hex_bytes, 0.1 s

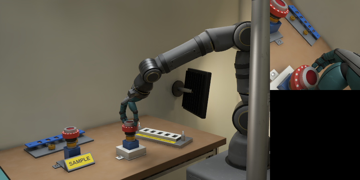R -30 301 1013, 2 100 -1, -64 2 77, 48, tips 13 9 105, 18 70 105, 4 70 105. Base. Camera 428, -1 18 98, 100 4 0

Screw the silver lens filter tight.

8057FA7F87F37FD65A660800800800800800800800800800800800800
